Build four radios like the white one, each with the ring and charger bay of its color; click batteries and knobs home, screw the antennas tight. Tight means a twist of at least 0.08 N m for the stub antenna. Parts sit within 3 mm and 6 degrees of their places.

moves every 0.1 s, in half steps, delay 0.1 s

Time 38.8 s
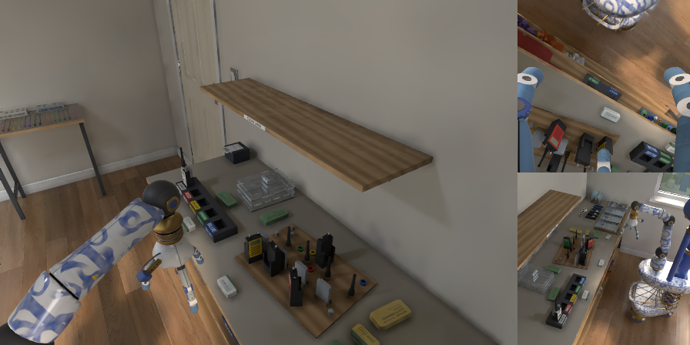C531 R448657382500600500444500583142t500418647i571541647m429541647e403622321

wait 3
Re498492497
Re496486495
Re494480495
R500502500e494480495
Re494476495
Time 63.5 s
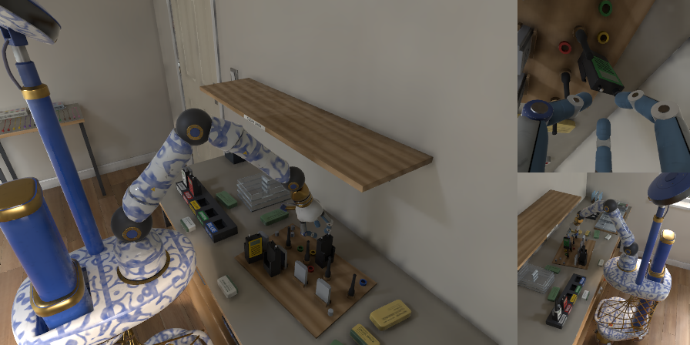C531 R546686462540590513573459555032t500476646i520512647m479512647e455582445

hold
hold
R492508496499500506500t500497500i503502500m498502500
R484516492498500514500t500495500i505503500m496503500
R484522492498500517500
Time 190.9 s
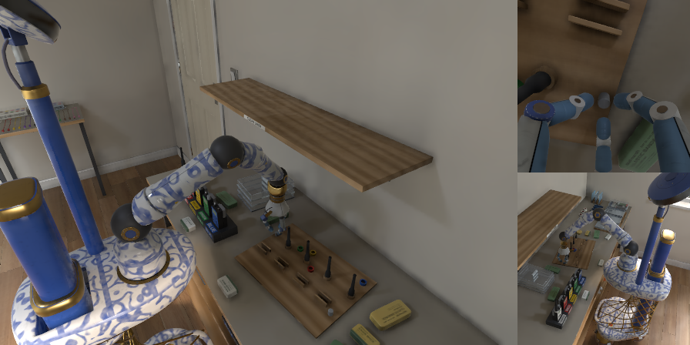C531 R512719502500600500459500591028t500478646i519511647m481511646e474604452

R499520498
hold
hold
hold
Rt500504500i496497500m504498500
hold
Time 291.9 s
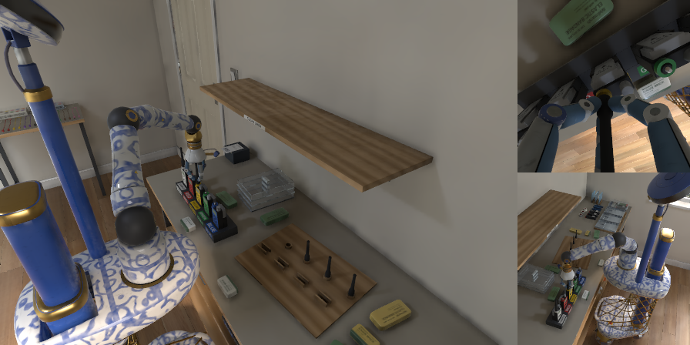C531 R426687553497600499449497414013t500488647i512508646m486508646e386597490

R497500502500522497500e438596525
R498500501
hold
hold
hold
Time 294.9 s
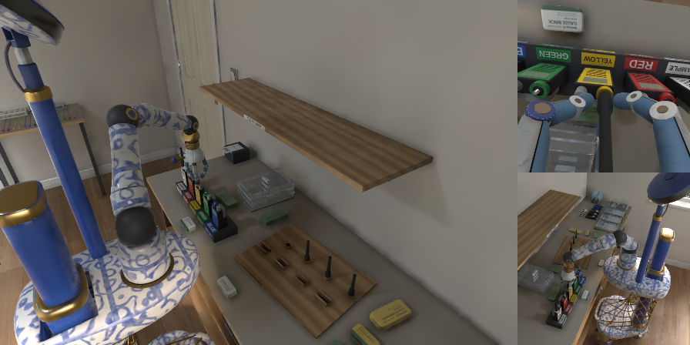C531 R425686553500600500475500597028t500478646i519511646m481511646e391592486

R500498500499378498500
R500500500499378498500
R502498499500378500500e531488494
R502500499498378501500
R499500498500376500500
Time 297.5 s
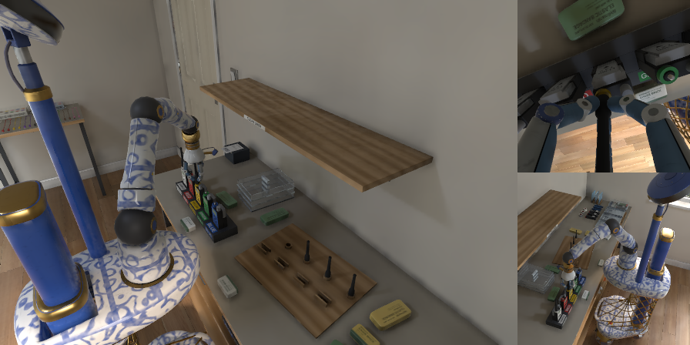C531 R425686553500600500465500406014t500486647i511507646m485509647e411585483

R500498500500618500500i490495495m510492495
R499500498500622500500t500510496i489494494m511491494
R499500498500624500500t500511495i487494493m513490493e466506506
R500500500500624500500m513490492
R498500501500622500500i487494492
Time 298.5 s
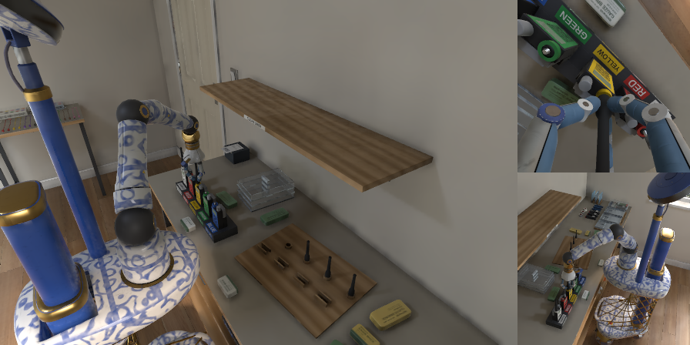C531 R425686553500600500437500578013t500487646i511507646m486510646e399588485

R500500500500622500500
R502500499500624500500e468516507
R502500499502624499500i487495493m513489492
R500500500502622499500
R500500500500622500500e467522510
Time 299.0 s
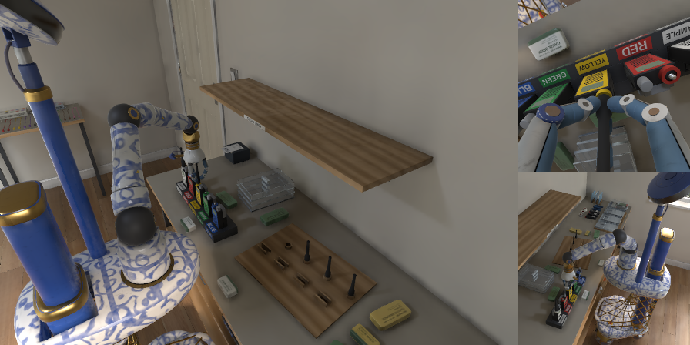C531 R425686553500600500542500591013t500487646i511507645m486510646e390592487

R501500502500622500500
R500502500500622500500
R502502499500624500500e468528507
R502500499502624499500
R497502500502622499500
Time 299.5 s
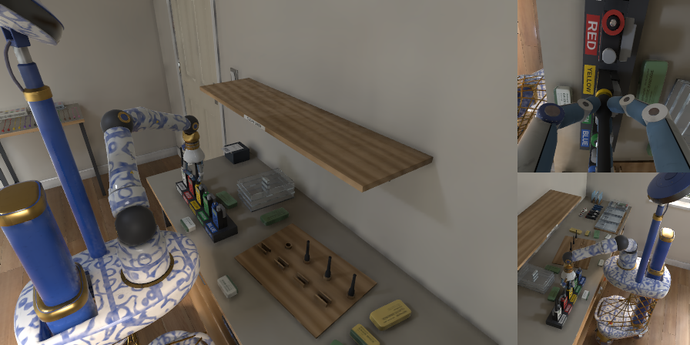C531 R425687553499600500600501503013t500487646i511507645m486510646e382598489

R499502498500622500500e473528508
R500500500500624500500t501511495i487496494m513489492
R500500500500622500500e475532510
R500500500500622500500
R500500500500624500500
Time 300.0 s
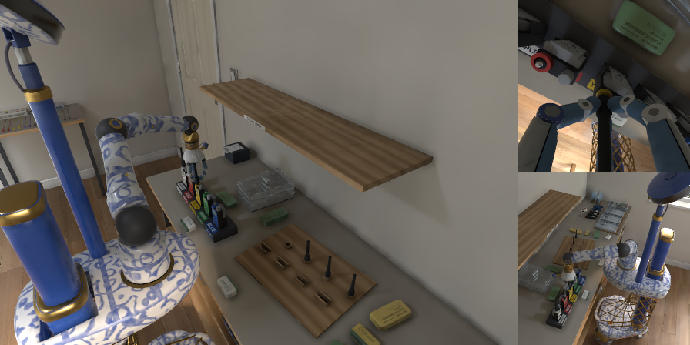C531 R424687553500600500547500411013t500487646i511507646m486510646e375605491

R500500500500624500500e475542510
R500500497500622500500
R499500498500614500500e476550511
R500500500500574500500e482544509
hold
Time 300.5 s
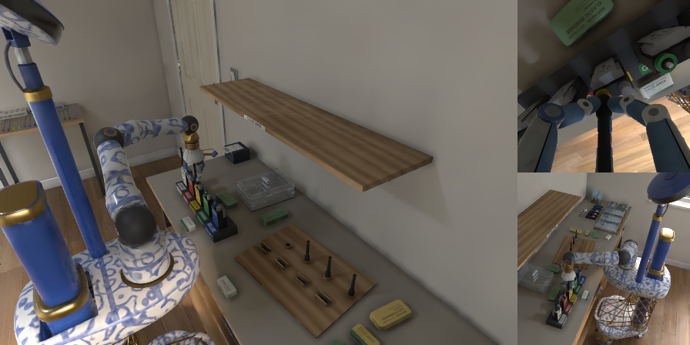C531 R425687553499600500443500418013t500487646i511507646m486510647e370615494

R500500500500504500500
hold
hold
R500500500500502500500t501508496i490497495m510491494e497508502
Rt500503499i497499499m504497499e495514504
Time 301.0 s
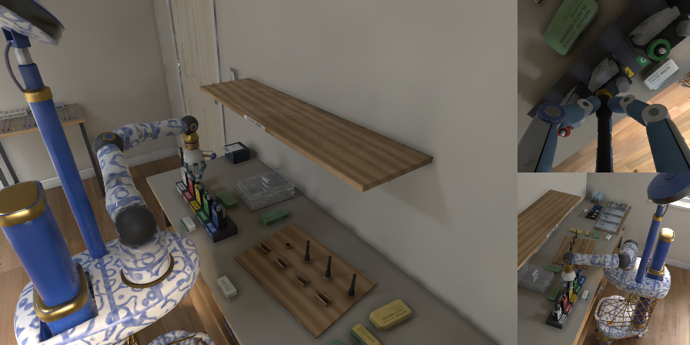C531 R424687553500600500433500426013t500487646i511507646m486510647e368618494

R500500500500498500500t500499500i501500500m499500500
R499498498500484500500t500499500i501501500m499501500
R499498498500448500500t500498500i501501500m498501500
R499498498500408500500t500498500i502501500e505482496
R500498500499386498500t500494500i505502500m496502500
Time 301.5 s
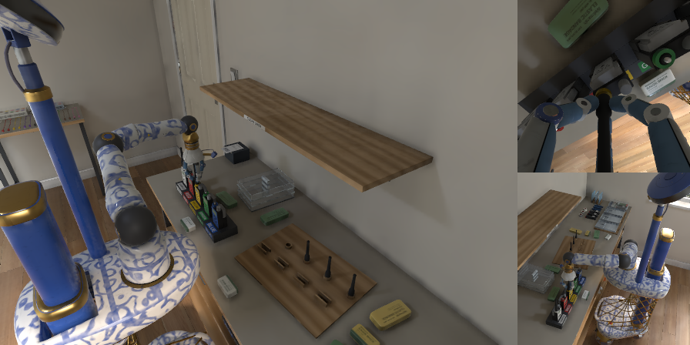C531 R424687553500600500453500412018t500484647i513509646m484511647e368619494

R500500500499380498500t500493500i506502500m497501500
R502500499498378501500t500495499i504502500m499500499e514474495
R502498499498376501500t500499499i502501500
R501500502500376500500t500501500m500499500e515474493
R500500500500376500500
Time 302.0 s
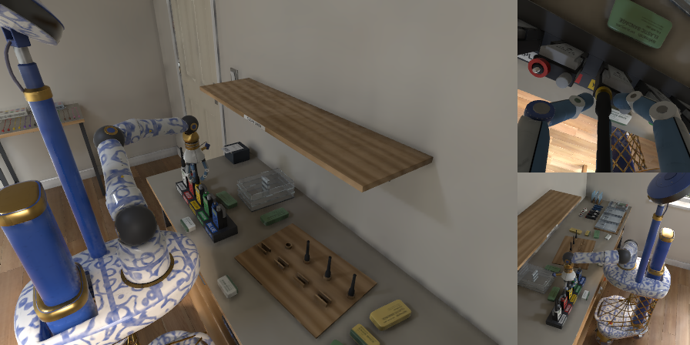C531 R424687553500600500557500418027t500478646i519511646m482511646e371612493

R502498499500378500500e517472492
R502498499500378500500
R500500500500378500500e519472492
R500500500500376500500
R500498500500376500500e522474493
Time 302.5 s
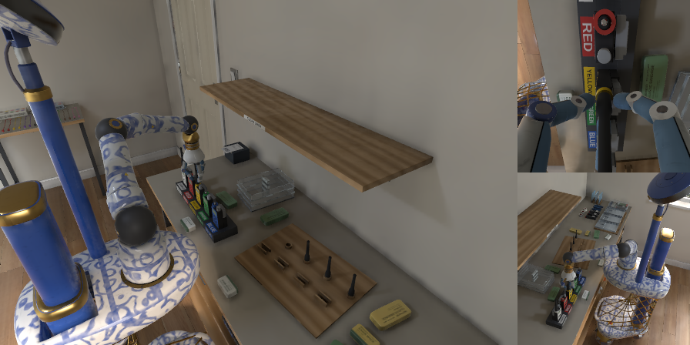C531 R425687553500600500599500515027t500479647i519511646m481511647e376605491

R502498499499378498500
R500500500499378498500
R502500499498378501500e529474492
R502498499498376501500
R500498500500376500500
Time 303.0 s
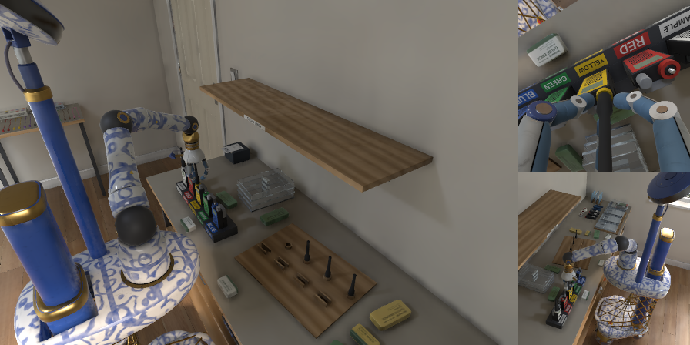C531 R425687553500600500531500595027t500479647i519511646m481511647e383597489

R500498500500376500500e529478492
R500500500500378500500
R500500500500378500500
R502500499500378500500e531484494
R502500499499378498500
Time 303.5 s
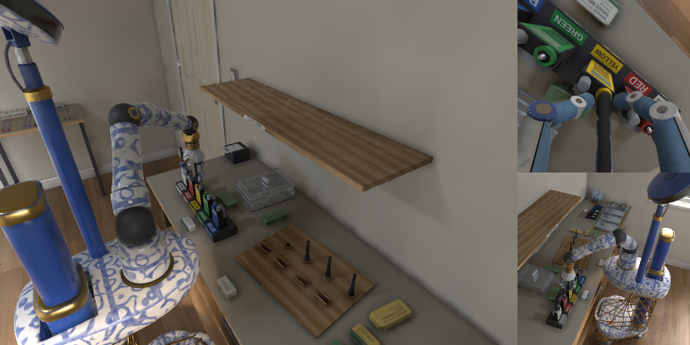C531 R425687553500600500428499569027t500479647i519511646m481511647e391591486

R500500500499378498500
R500498500498376501500e531488494
R500498500498376501500
R500500500500378500500
R502500499500380500500e529490492
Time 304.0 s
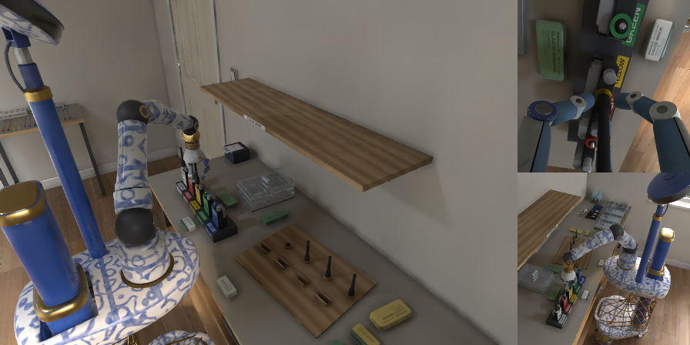C531 R425687553500600500406500465027t500479647i519511646m481511647e399588485

R502500499500388500500
R500500500500400500500e545490493
R500500500501422502500e557490492
R500498500501460502500
R498498501500488500500
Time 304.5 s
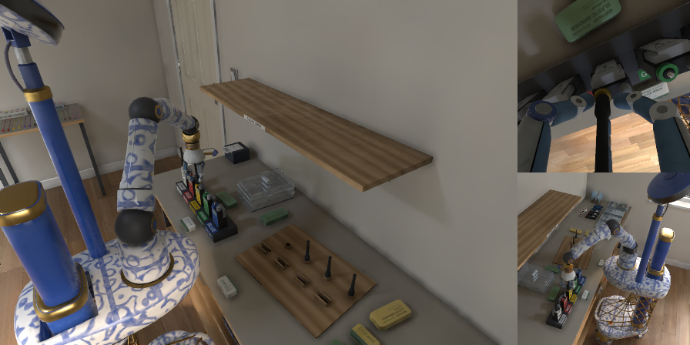C531 R425687553500600500466500406027t500479647i519511646m481511647e410585483

hold
R502500499
hold
hold
hold
R502500499
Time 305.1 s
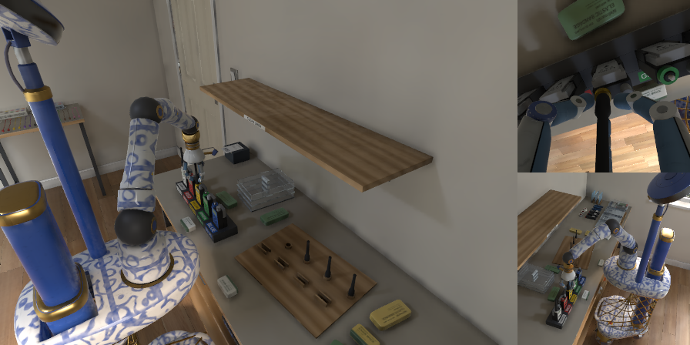C531 R425687553500600500467500406027t500479647i519511646m481511647e411585483

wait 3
Rt500505500i496498500m505497500
hold
Rt500505500i496498500m505497500
Rt500505500i496497500m505497500
Rt500500499i496497500m501499499
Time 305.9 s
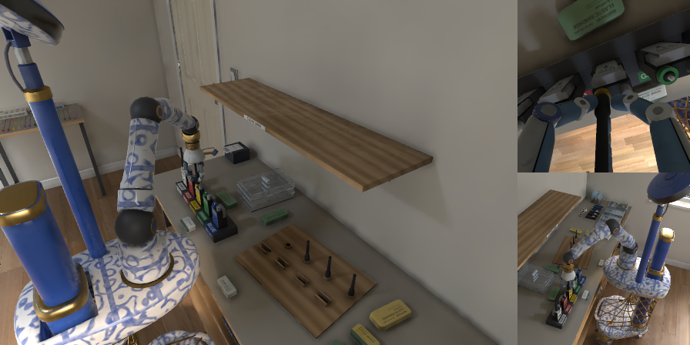C531 R425687553500600500467500406019t500483647i515509646m485509647e411585483

Rt500500499i496497500
Ri496497500
Rt500504499i498499499m505497498
Rt500508497i493497496m510494496
Rt500510496i491495494m513493494
R500498500500522500500e510498497
R499498498500568500500m511493494
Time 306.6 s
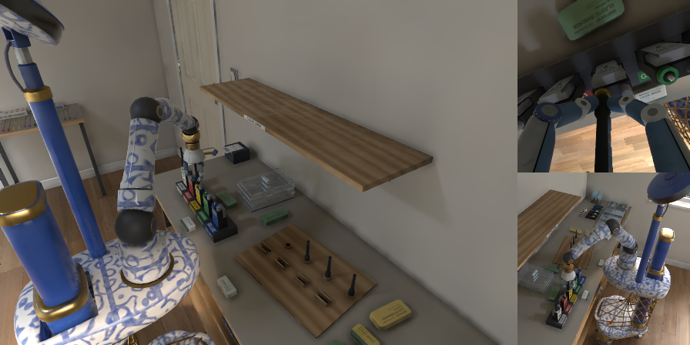C531 R425687553500600500466500406014t500485646i511506646m486508647e411585483

R499500498500604500500t500508497i491496495
R497500500500618500500t500509496i489495494m511491494
R500498500500622500500t500510495i488495493m512490493
R502500499500622500500t500511495i486494492m514490492
R500500500500620500500e466508506
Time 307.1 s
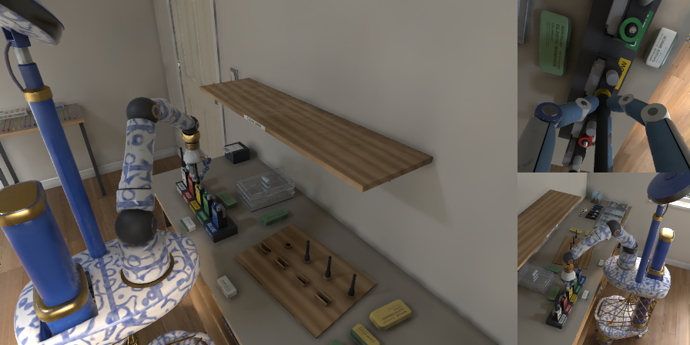C531 R425687552500600500403500474014t500485646i512506646m487509647e408586483

R500500500500622500500i487494493
R500500500500622500500
R502500499500620500500
R500500500500620500500e465512507
R500500500500622500500
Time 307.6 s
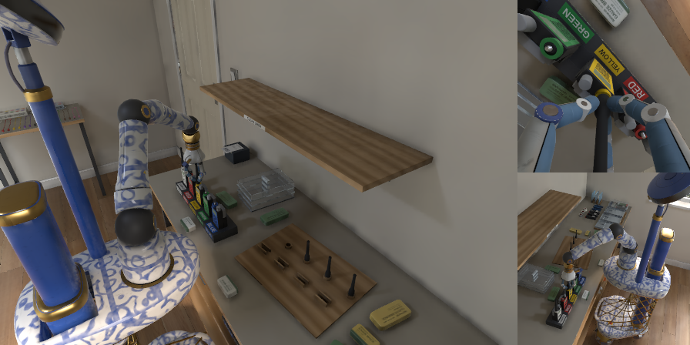C531 R425687552499600500433500574013t500485646i511506646m487509647e400587484

R500500500500622500500m513489492
R502500499500620500500e466516509
R500500500500620500500
R500502500500620500500
R502500499500622500500
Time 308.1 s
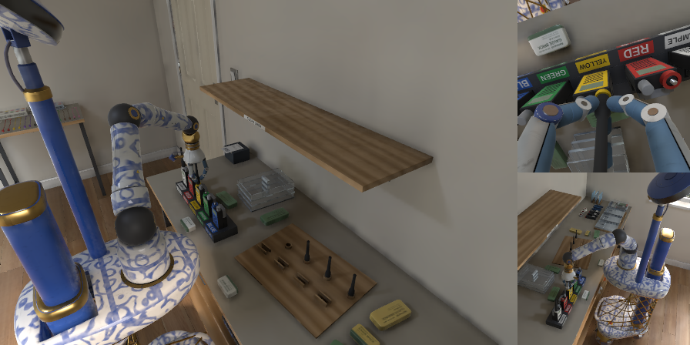C531 R425687553500600500535500594013t500485646i511506646m487509647e391591486

R502500499500622500500e466522509
R500502500500620500500
R500502500500620500500
R499500498500622500500e468526507
R499500498500622500500i486495493m513488492
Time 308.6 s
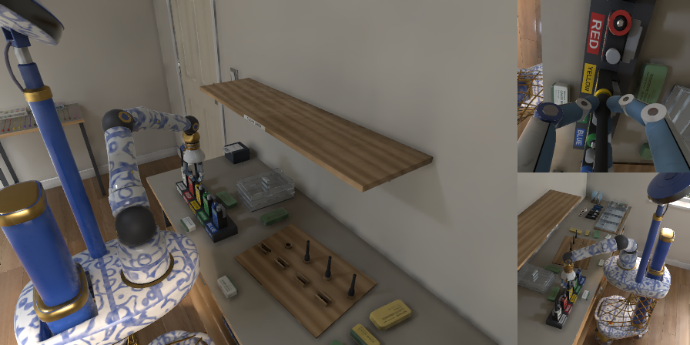C531 R425687553499600500599501511013t500485646i511506646m487509647e384597488

R497500500500620500500
R500500500500620500500e472530509
R500500500500610497500
R500500500499584498500
R502500499500564500500
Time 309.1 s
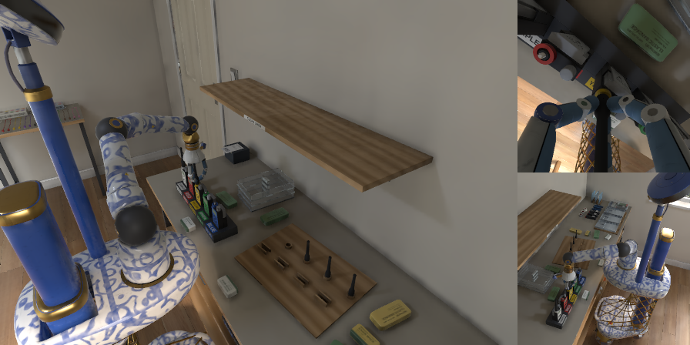C531 R424687553500600500560500420013t500485646i511506646m486508647e376604491

R502500499500556500500
R499500498502556499500
R497500500500556500500e487518503
R500500500500556500500i484497492m510486492
R500500500500556500500
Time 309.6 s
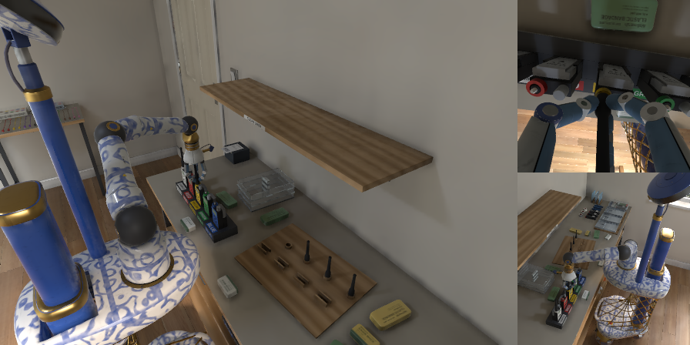C531 R424687553500600500513500401013t500485647i513504646m489510646e374607491

R502500499500548500500i482500492
R499500498500534500500m508484493e489518506
R500500500500524500500
R500500500500520500500i484503493m508483492
R500500500500518500500
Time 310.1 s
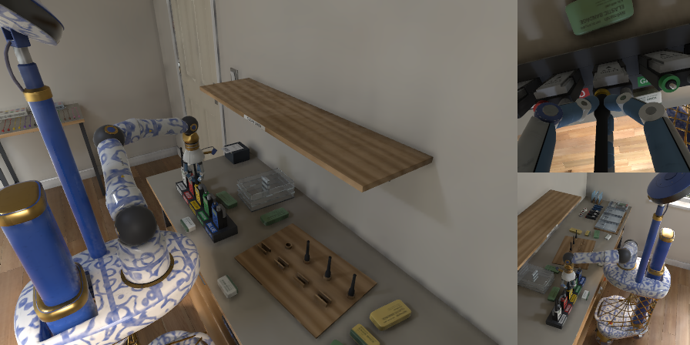C531 R424687553500600500479500402012t500485647i512502645m489511647e371611493

R500500500500518500500
R500500500500494500500i485505494m508482492
hold
hold
hold
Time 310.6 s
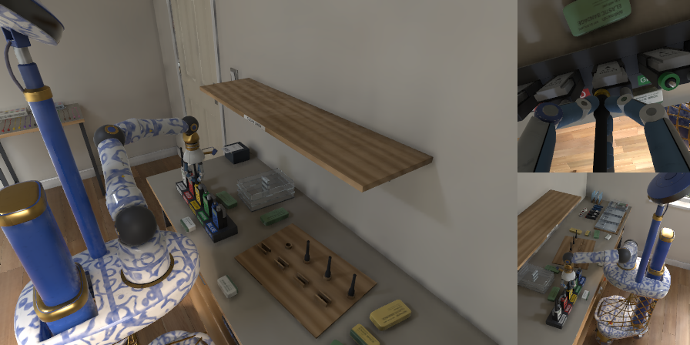C531 R425687553500600500477500403012t500485647i510504645m487510647e372611493

hold
R500500500500502500500t500506497i493500497m507492496
R500500500500504500500t500501500i499500500m501499500
R500500500500502500500t500499500i501500500m499500500
R500498500t500498500i501501500m498500500
R500482500t500498500i501502500m498500500
R500464500t500497500i502502500m497500500
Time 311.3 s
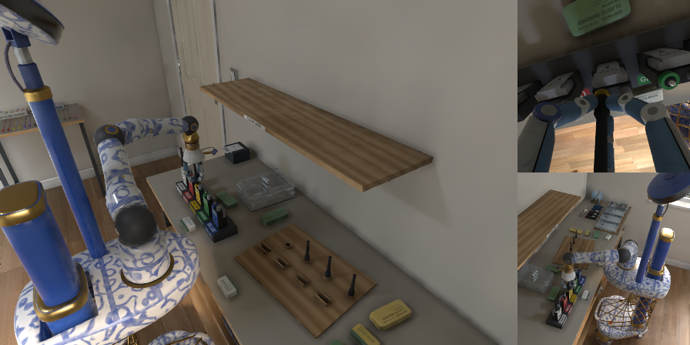C531 R425687553500600500476500403017t500483647i513505646m486512647e372611493

R499444498t500494500i507506500m494502500
R499432498m495501499e504478489
R500428500
R502430499500498500500m498499500
R506436495
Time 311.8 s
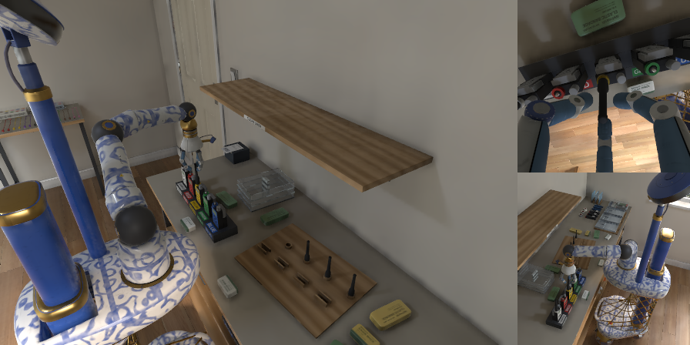C531 R424671553500600500476500403030t500477647i519511646m481513646e373606490

R513446490500496500500
R527462479500492500500
R544476466499486498500
R562488449500480497500e511478489
R578498437502476496500
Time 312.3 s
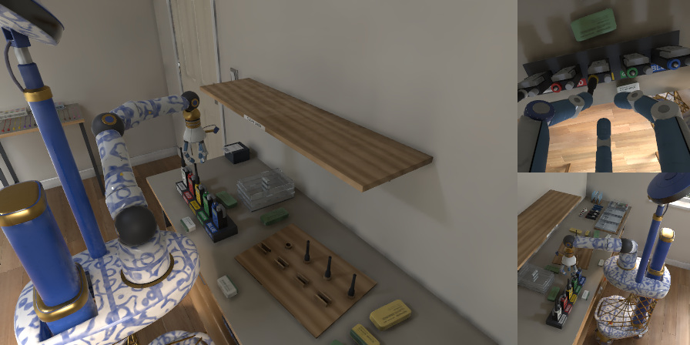C531 R432660547501600500484500401031t500477647i520511646m480512647e376599487

R586506431502476496500
R587512430501474494500
R586518431501474494500
R586520431501474494500e536482497
R586520431501474494500
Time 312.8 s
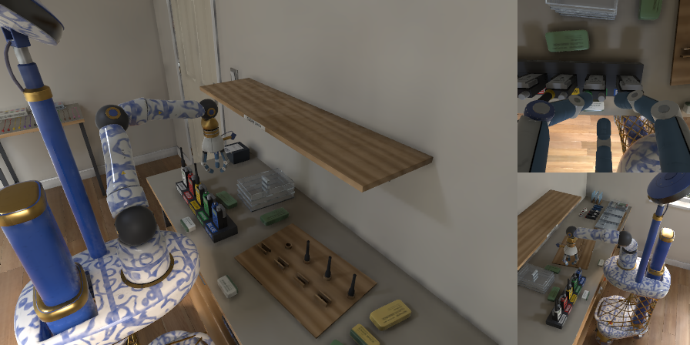C531 R454663529503600503507503400030t500477647i520511646m480512647e383591483

R586520431499474493500
R586522431499474493500
R586522431499474493500
R586522431499474493500
R586522431499474493500e559490497
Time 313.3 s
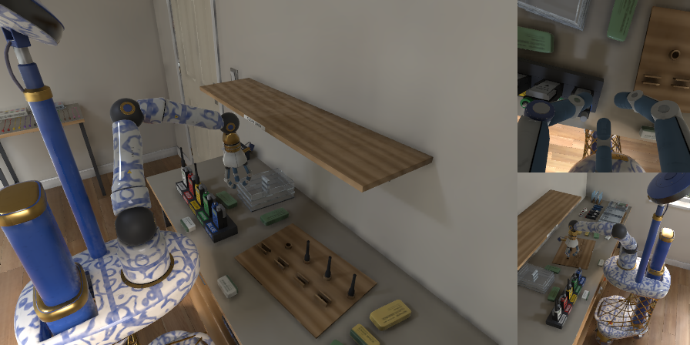C531 R476669511507600505531503405031t500477647i520511646m480512647e396586482

R584524432501474492500e562492498
R584524432501474492500
R585522429500476490500
R585522429500476490500
R583524431501474489500
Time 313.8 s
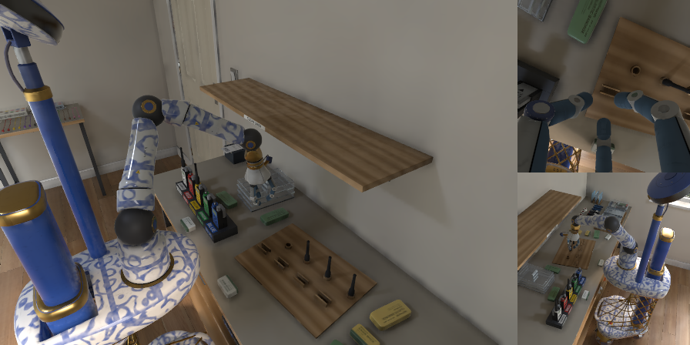C531 R499675494513599508552500415031t500477647i520511646m480512647e414583481

R584524432501474489500e573504484
R584526432500474487500e575510485
R583530434500474487500e577510481
R583532434500476487500e579512474
R581534435500478487500e579518472
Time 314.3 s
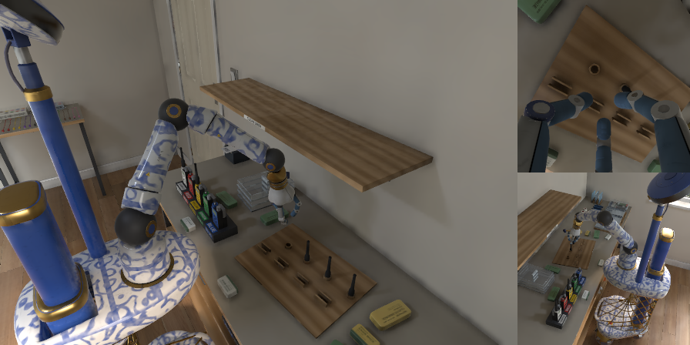C531 R521683476520597513570495429031t500477647i520511646m480512647e434585476

R571538445500480487500e572522475
R557540456500482490500e562524479
R536538472499488493500
R519534485
R506520495
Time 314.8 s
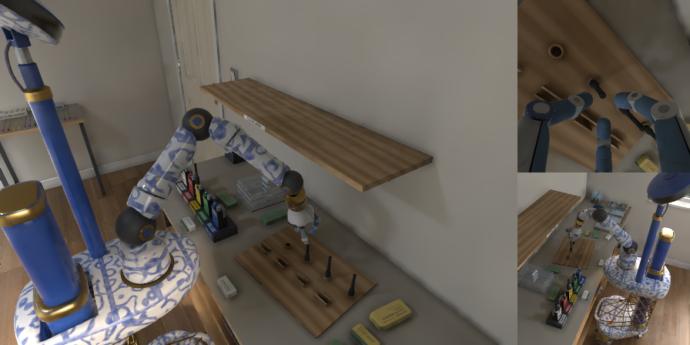C531 R536693464526595516579489440031t500477647i520511646m480512647e452590470

hold
hold
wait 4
R498498501
hold
hold
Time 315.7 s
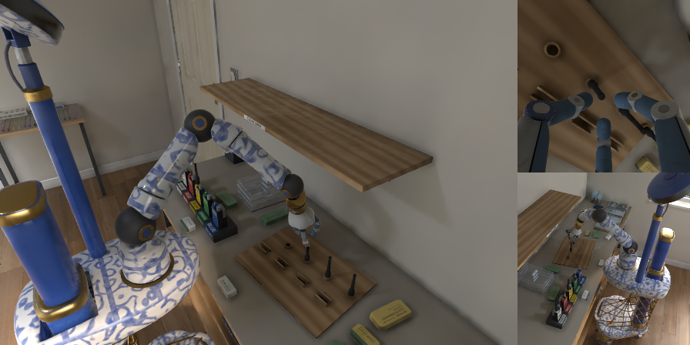C531 R537694464526595516579489440031t500477647i520511646m480512647e453591470

R500500500
hold
R494500505497496502500
R480498513492490506500
R470504523489486511500
R468514527487484513500
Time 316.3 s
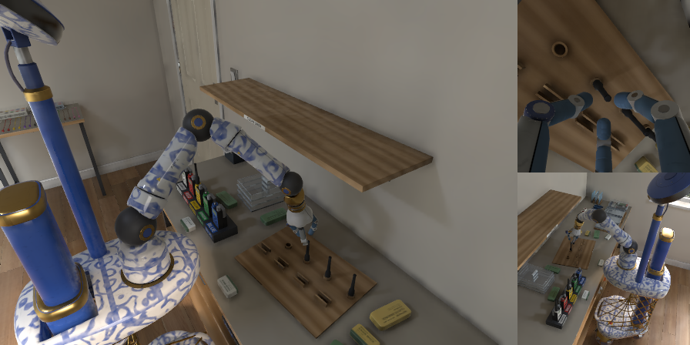C531 R534694466523596514582489444031t500477647i520511646m480512647e452591471

R474530528487488515500
R483544523488496520500
R492554519488504520500
R500554510491508517500
R510548500494510512500
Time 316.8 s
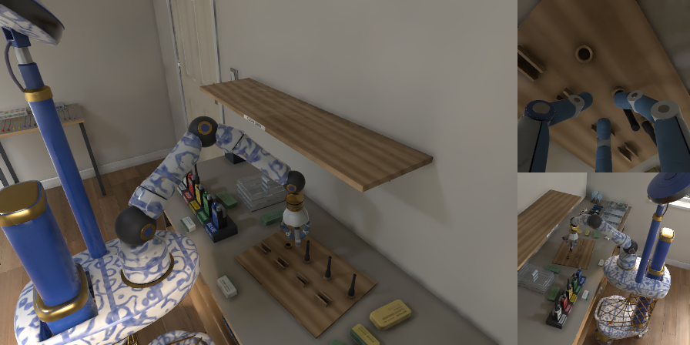C531 R528705472507600503586496449031t500477647i520511646m480512647e454600479

R523542487496510508500e538552506
R535540480498508504500
R542540475500506503500
R536538477500506503500
R523534484
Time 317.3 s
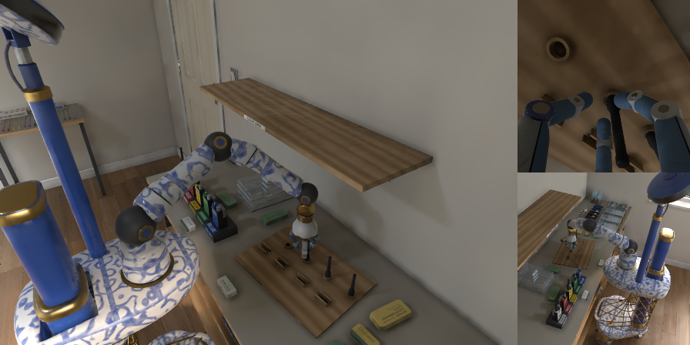C531 R536716468500600500582500443031t500477647i520511646m480512647e464613480

R511524494
R503510498
hold
hold
Rt500506500i496498501m505497500
hold
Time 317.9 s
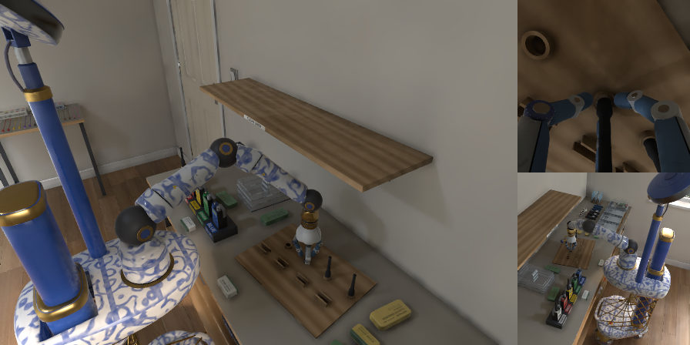C531 R538720466500600500581500442031t500477647i520511646m480512647e468618478

Rt500506500m505497500
Rt500506500i495497500m505497500
Rt500506500i494497500m505497500
Rt500506500m505497500
Rt500503499i496498498m504497498
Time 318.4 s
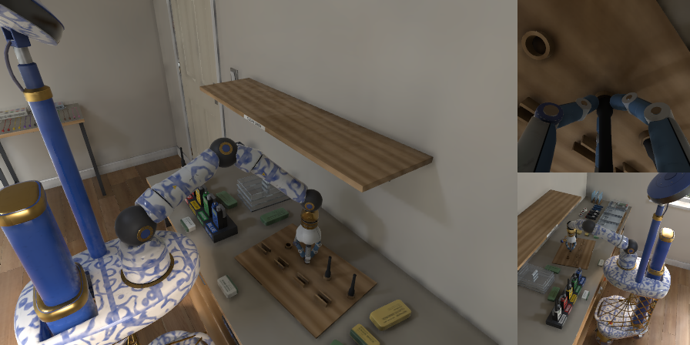C531 R538720466500600500581500442016t500485647i515508647m486508648e468618478

Rt500507495i490494493m511494493
Rt500512493i484490490m517490489
Rt500514492i483490489m518490488
R500492500t500513493m517491490
R500476500m516491490
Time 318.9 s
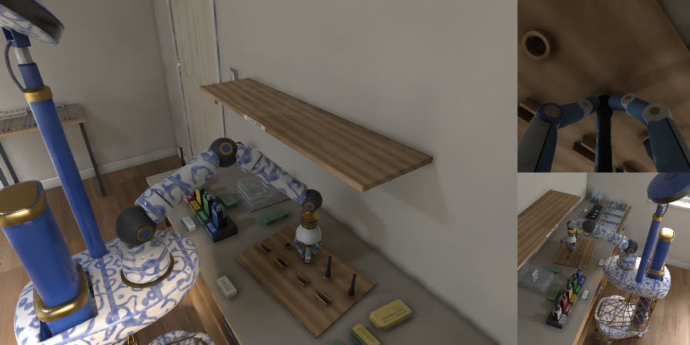C531 R538720466500600500581500442013t500486646i513507647m487507647e468618478

R496458501500496500500
R488448504500486497500
R477446510502472496500
R465454517502458496500e460450503
R454462526500444497500e454448506
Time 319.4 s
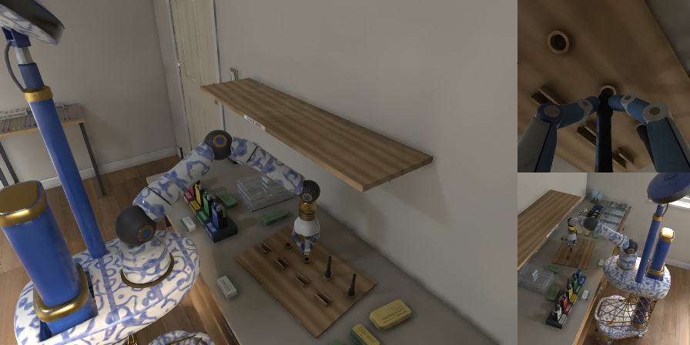C531 R536710467502600501587499451013t500487646i513507646m488508646e463609478

R445466530499432496500e450444501
R442468532499426496500
R442474533498424497500
R443476534496424498500
R444478536497424500500
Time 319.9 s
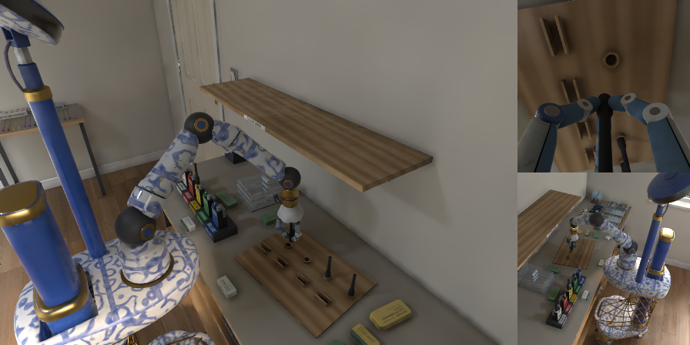C531 R522701475505600503599494509013t500487646i513507646m488508646e450595477

R443478537497424500500
R444478536496424498500
R445478537494424499500e460470488
R445478537496426501500e463474488
R445480537496426501500
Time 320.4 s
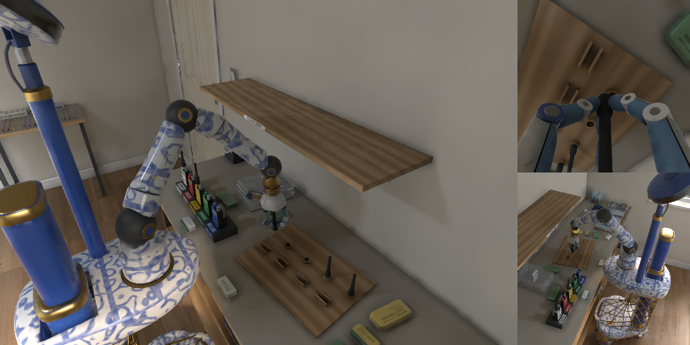C531 R507695485505600503570494571013t500487646i513507646m488508646e440584472

R447478536496424501500
R448478538494424499500
R448478538496424501500
R445478537497424500500
R445480537497426500500
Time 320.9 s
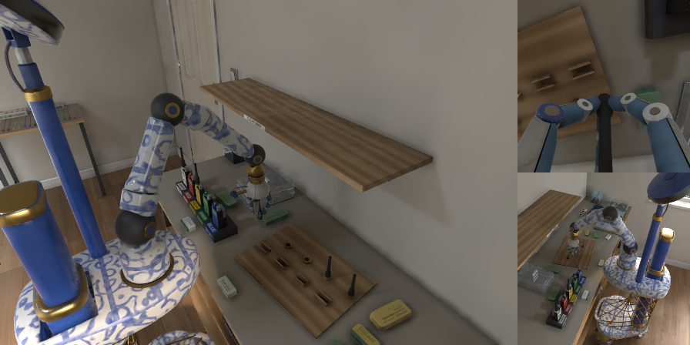C531 R493690494504600502509497600013t500487646i513507646m488508646e432578467

R445480537496426501500
R448478538496426501500e479488489
R448478538497424500500e479488489
R445480537498424501500e481490489
R445480537498424501500
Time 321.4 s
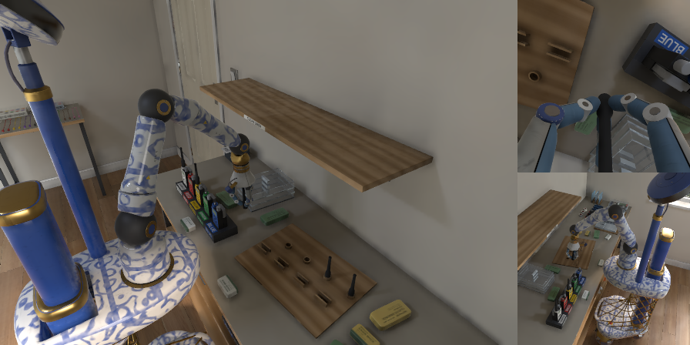C531 R479684504503600502443501582013t500487646i513507646m488508646e426573462

R448480538497424500500
R447480536497426500500
R445480537497426502500
R447480539498424501500i483492491m516490490
R448482538498424501500
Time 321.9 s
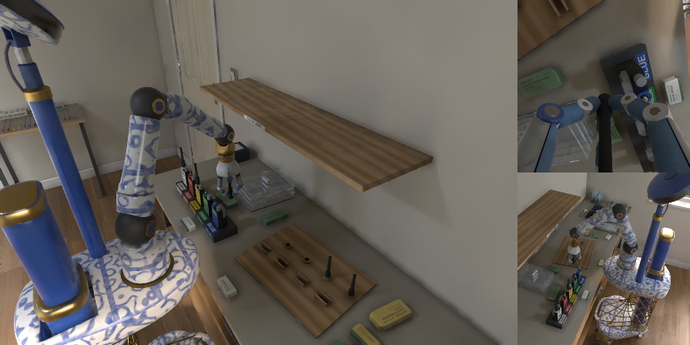C531 R465679514502600501404502527013t500487646i513507646m488508646e422571460

R447484536498424501500
R447486536498426501500
R445488537498426501500
R445490537498424501500
R447496536498424501500e491506515
